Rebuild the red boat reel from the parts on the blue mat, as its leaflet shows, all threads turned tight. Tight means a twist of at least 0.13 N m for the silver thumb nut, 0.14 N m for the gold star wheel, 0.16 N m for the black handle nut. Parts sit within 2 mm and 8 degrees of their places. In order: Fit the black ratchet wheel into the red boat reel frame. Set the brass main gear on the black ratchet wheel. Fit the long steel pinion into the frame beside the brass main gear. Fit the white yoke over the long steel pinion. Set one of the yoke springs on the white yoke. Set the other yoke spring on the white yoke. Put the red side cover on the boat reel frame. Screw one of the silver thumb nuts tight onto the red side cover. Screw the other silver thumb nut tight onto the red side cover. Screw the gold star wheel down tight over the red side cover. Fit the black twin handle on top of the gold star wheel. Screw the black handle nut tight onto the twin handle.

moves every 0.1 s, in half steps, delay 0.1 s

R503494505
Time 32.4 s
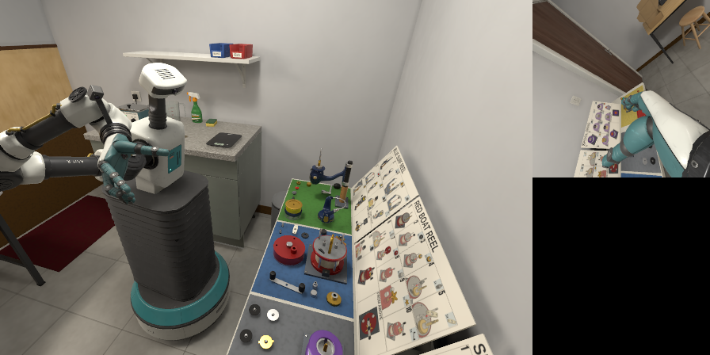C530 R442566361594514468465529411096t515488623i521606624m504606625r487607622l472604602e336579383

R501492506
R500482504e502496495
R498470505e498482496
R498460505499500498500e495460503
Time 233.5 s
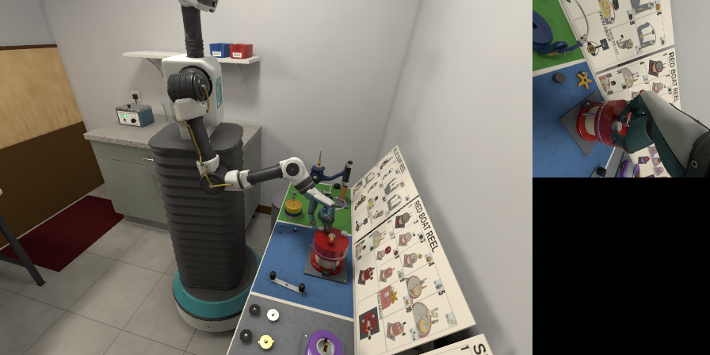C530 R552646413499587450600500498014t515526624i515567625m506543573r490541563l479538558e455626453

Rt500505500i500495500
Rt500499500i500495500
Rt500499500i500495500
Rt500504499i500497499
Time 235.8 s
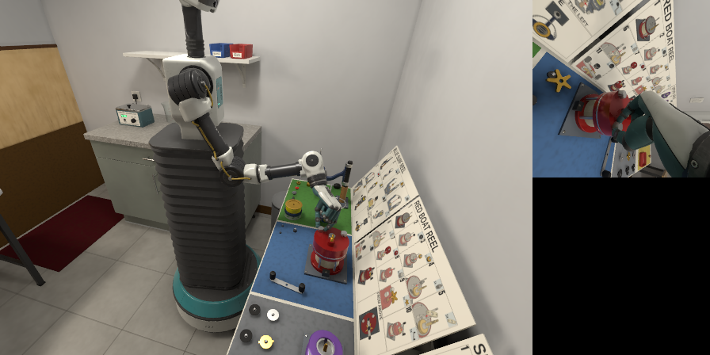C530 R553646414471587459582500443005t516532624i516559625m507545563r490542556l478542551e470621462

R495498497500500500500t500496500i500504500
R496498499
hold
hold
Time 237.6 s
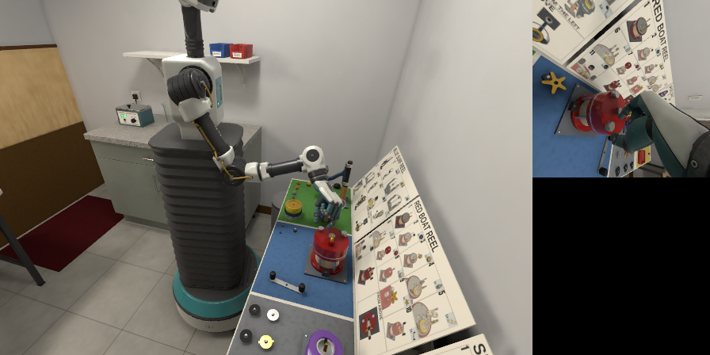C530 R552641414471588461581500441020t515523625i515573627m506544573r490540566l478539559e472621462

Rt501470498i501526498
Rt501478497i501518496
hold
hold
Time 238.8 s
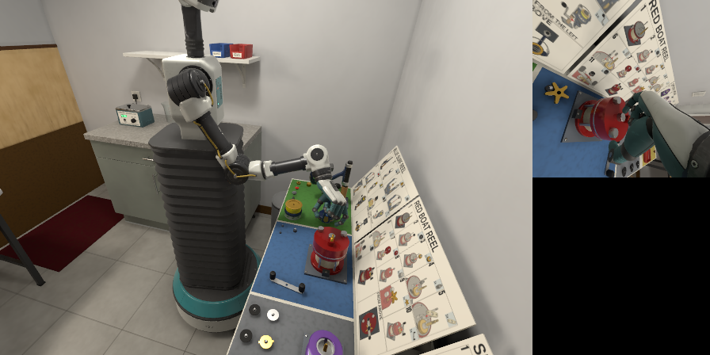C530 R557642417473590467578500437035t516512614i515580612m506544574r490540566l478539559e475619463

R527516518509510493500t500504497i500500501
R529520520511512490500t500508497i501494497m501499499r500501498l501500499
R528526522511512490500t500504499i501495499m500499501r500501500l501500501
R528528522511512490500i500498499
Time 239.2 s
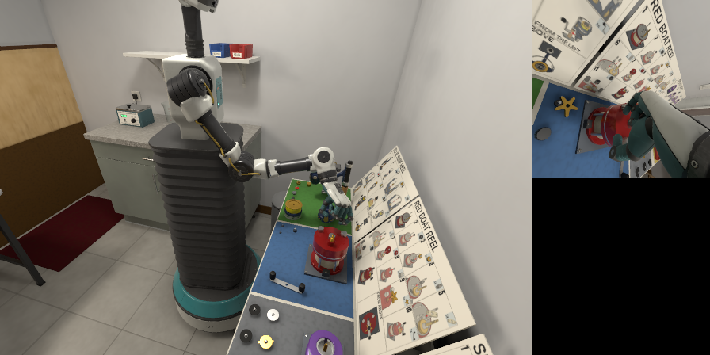C530 R563646420476594475572500431023t516521607i516574608m506544573r490540565l479539559e479617464

R528530522508512489500t500501500i500498501m500500501r500500501l500500501
R525532520510514488500t500500499i500496499
R523536519510514488500t501507498i502489496m500500497r500500497l500500498
R521536517508514489500t500501499i500498499m500501500r500499500l500500499
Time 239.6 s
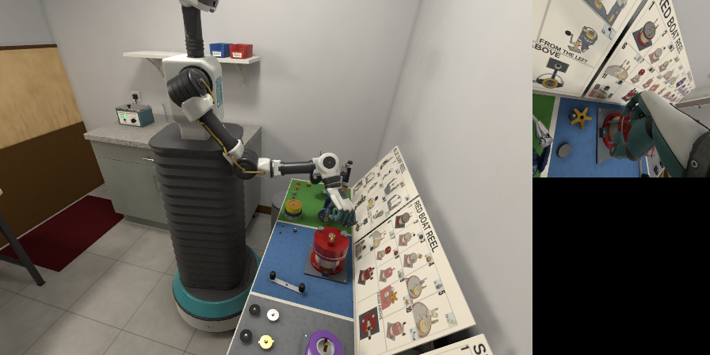C530 R569653425481597484565500424018t516523606i517569607m506543574r490541566l479539560e483614465

R519538515508512489500t500500501i499503501m500500501l500500501
R516536514508512489500t500497501r500500502l500500501
R512538510508512489500
R507534509506510489500
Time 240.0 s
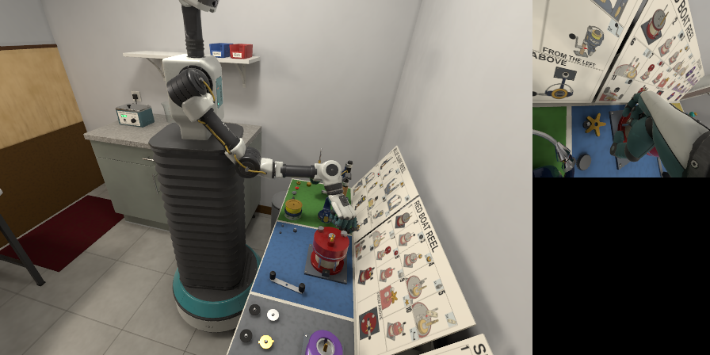C530 R573662428487599491558500419018t517524606i517570607m506543575r490540566l478539560e485613465

R505532505504508489500
R503528504505508491500
R501524504505508493500
R500518502503506493500
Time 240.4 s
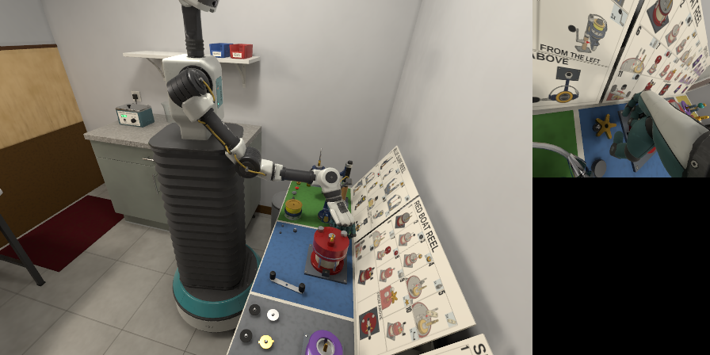C530 R575669429493600496553500415018t517524606i517570607m506543575r490540566l478539560e485613465

R498514502501504496500
R498508502502502498500
hold
hold
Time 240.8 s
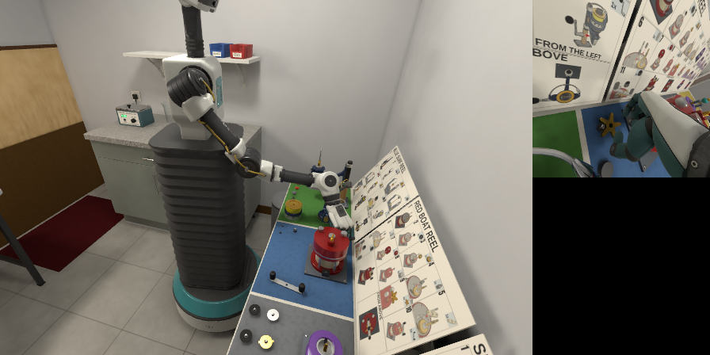C530 R575672429495600497551500414018t517524606i517570607m506543575r490540566l478539560e485613464

hold
hold
hold
R496496501
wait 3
R498510502
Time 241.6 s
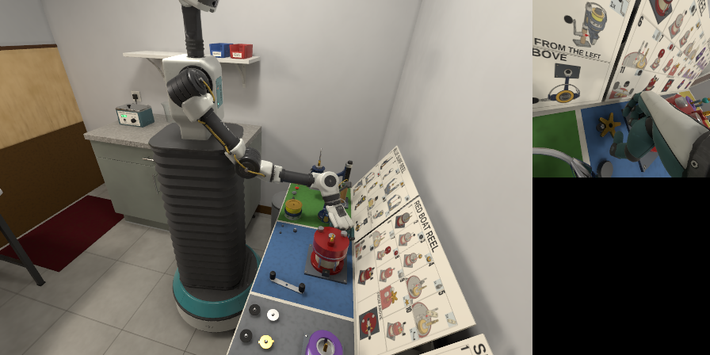C530 R575672429495600498551500414018t517524606i517570607m506543575r490540566l478539560e485613464

R498526502
R498532502
R498528502
R498522502
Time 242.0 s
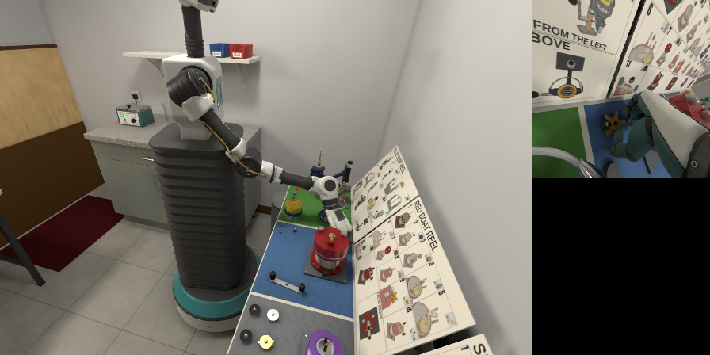C530 R575678429495600498551500414018t517524606i517570607m506543575r490540566l478539560e486612464

R498518502
R498508502
hold
hold
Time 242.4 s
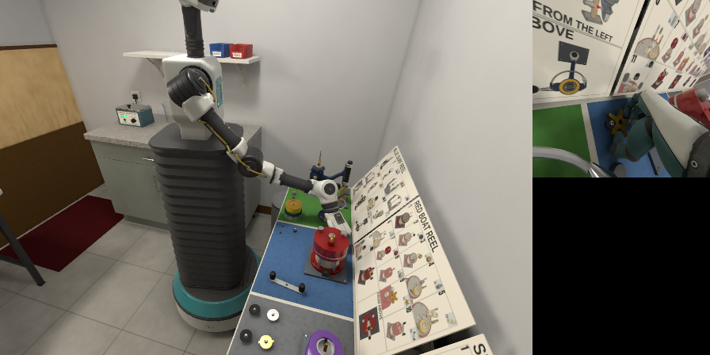C530 R575681429495600497551500414018t517524606i517570607m506543575r490540566l478539560e487611464

R498496500t501505500i501496500
hold
R498494500
Rt500502500i500496501
Ri500496501
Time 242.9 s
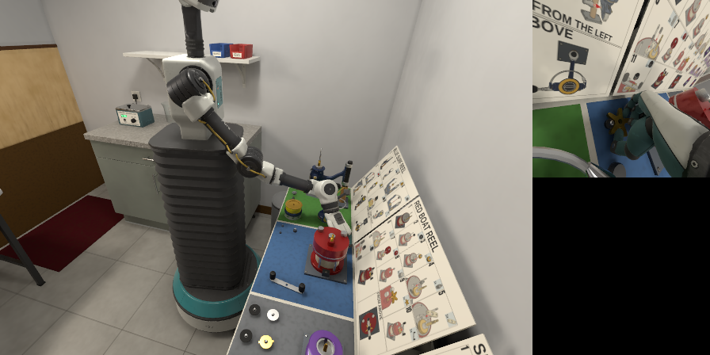C530 R575681429495600498551500414012t518528606i518566607m506543575r490540566l478539560e487611464

Rt500497500i500496500
Rt500500499i500499499m500500499r500500499
Rt500503499i500497498m500500497r500500497l500500498
R498484502t500504499l501500497
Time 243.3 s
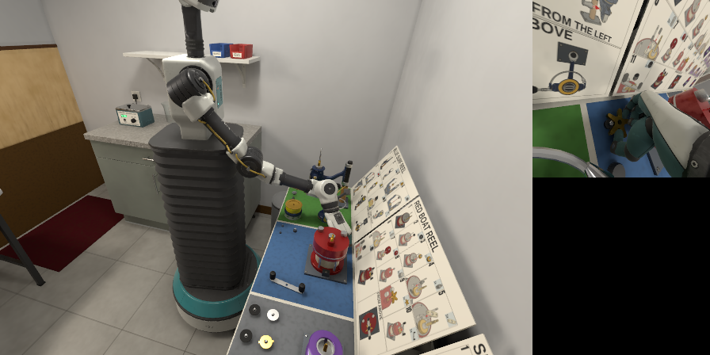C530 R575681429495600498551500414012t517526606i518564608m506543574r490540566l478539560e487611464

R498470502m500500497r500500497
R496452501500498498500i501496499m500500497r500500497l501501497
R496438501500496498500t500503499m500500497r500500497
R495420497500492500500i501495498m500500497r500500497l500500498
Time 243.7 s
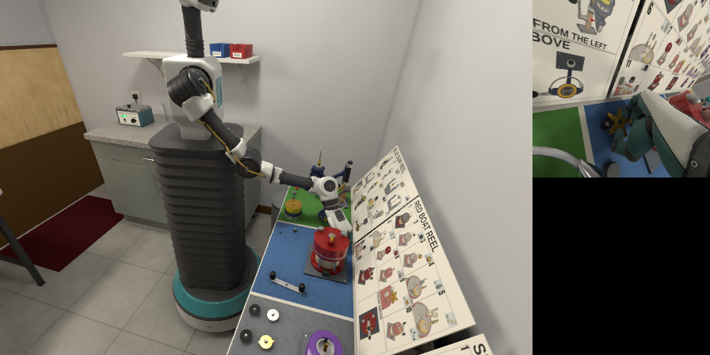C530 R574676428496600497551500414011t517528606i518564608m506543571r490540563l479539556e485613464

R495410493498490500500t500504499m500500497r500500497l500500498
R490400485498490500500t500504498i500494497m500500497r500501498l500500498
R484396478500490502500i501494498m500500497r500501498l500501498
R479394469500490502500t500505498
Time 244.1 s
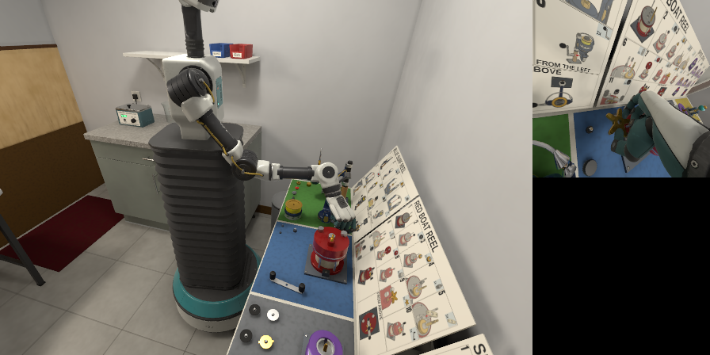C530 R573659427496600497556499417010t517528607i518564608m506543567r490540559l479540554e482615464

R475400457500488500500i501493497m500501498r500501498l500501498
R467412446500488500500t500506498m500501498
R461424435500490500500l500501499
R456444430500490500500t500506497i501492496m500501499r499501499
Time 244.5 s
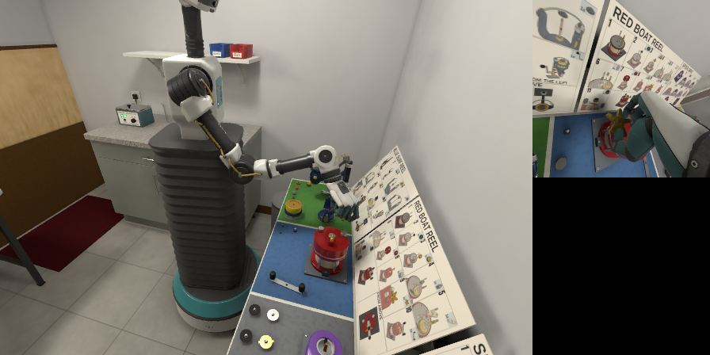C530 R569639418497600497563500422011t517528607i517564608m506544564r490542557l478541552e480616457

R456462428500490500500
R459482434500492500500r499501499
R464498441500494502500
R470514454500494500500
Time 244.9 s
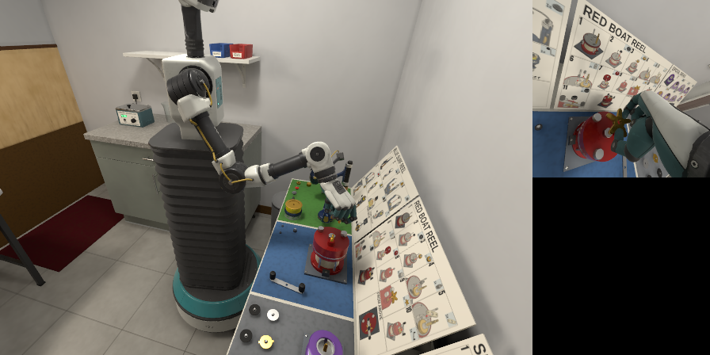C530 R560632404497600497568500427011t517528607i517564608m506545563r490542556l478542551e474617441

R478522465498494500500
R485528482
R493524493500498500500
R498514500
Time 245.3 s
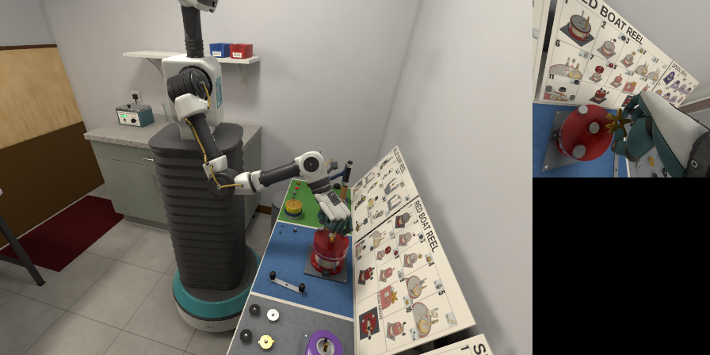C530 R556636396496600496571500429011t517528607i517564608m506545563r489543556l478542551e467617433

R500502500
hold
hold
hold
R498496502503500495500
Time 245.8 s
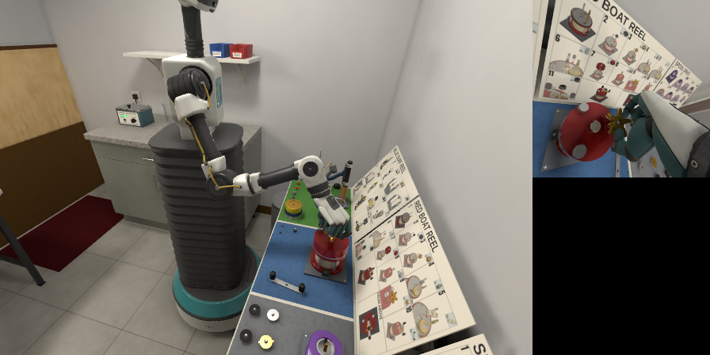C530 R555639395496600496571500430011t517528607i517564608m506545563r489543556l478542551e466617432

R498498500507500491500
R498506500
R498514500
R499520504
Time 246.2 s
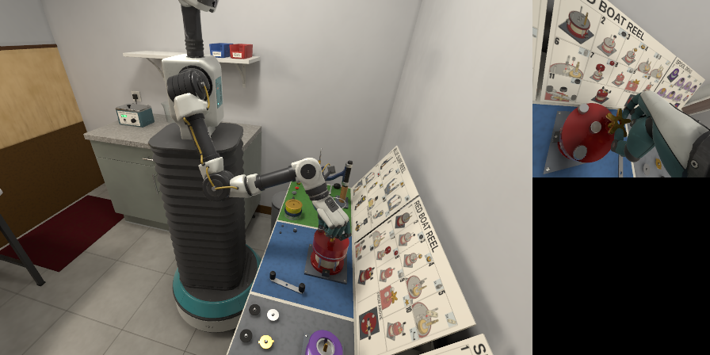C530 R556640395500600499571499430011t517528607i517564608m506545563r489543556l478542551e464617431

R499522504
R498520502
R498514500
hold
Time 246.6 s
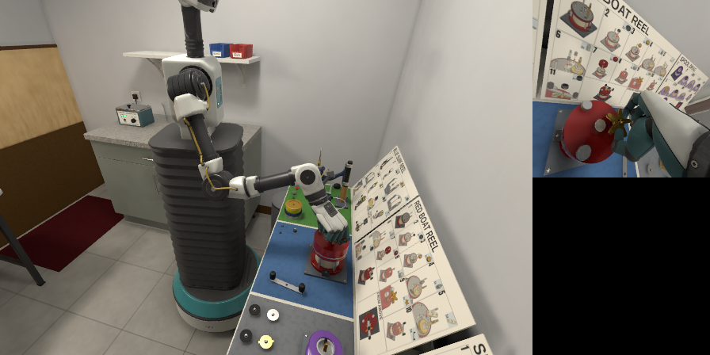C530 R556644395500600499571499430011t517528607i517564608m506545563r489543556l478542551e463618432

R498500502
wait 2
Rt500506498i501494499
Rt501499507i499503509m500499501
Rt499485516i497522517m500499505r500499502l501499501
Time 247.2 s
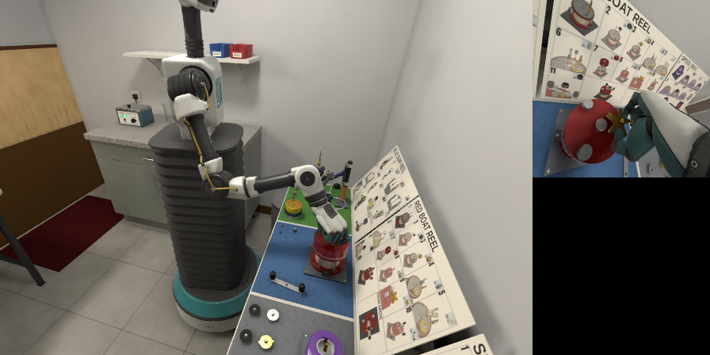C530 R556645395500600499571499430011t518528607i517564609m506545563r489543556l478542551e463619432

Rt498468517i496535515m500500507r500498506l500500503
Rt497463509i499533506m500501508r500498508l500499504
Rt499476501m500500506l501498506
Rt499488498i501509498m500499505r500500504l501498505
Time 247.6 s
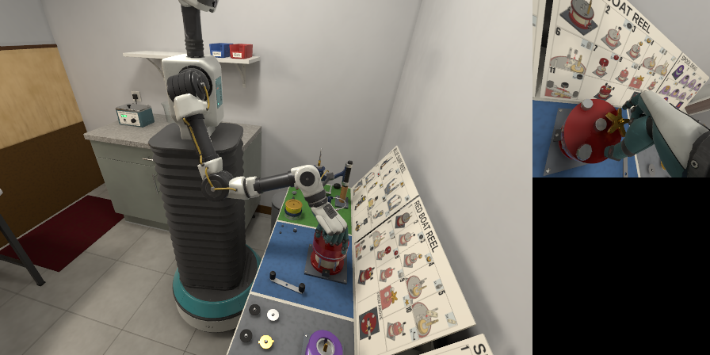C530 R556645395500600499571499430062t516495625i514600625m506545571r490540563l478541555e463619432

hold
Rt499497499r500500502l500500502
R502494498l500500501
R507488493t500499500
R512484486
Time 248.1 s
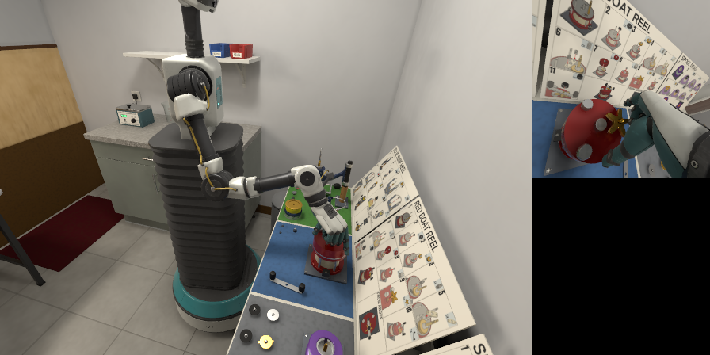C530 R556645395500600499571499430071t515488623i515606624m506544575r490540566l478539559e463618432

R515480481502500500500
R517482481
R522486482
R523494494
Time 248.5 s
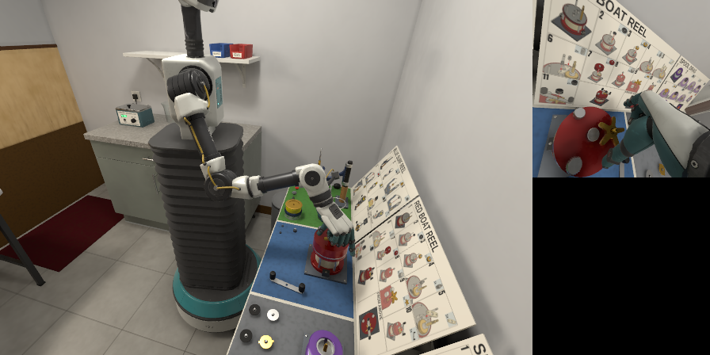C530 R559642391500600500571500430072t515487623i515606624m506544575r490540566l478539559e466616429

R526496510500496500500
R531496519500492500500
R539496518498490500500
R546496509498488500500
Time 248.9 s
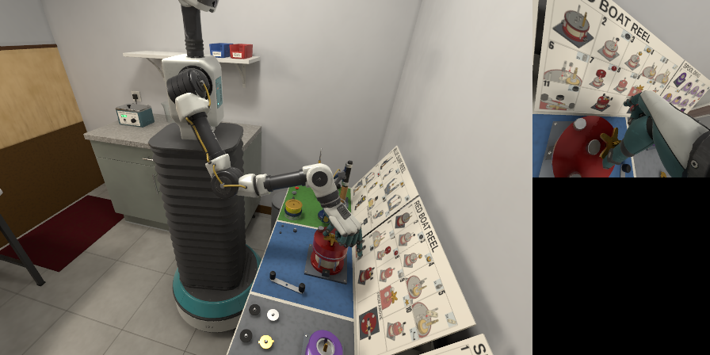C530 R564642392500600501573501432073t513487623i515606624m506544575r490540566l478539559e472614431

R544498497500486500500t503502501
R536498482500486498500
R523496468500488498500
R507496465500488498500t501504501
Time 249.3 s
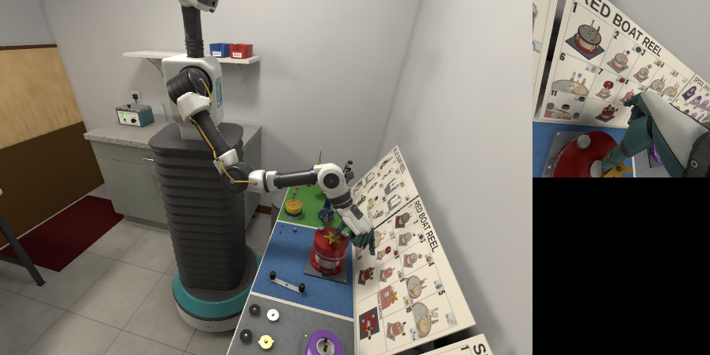C530 R573642391500600500579500439074t516485622i515606624m506544575r490540566l478539559e480610432

R490496465500486500500t499504501
R476496475500486500500t498504501
R463496486500486500500t497502501
R458496503500486498500t496500500
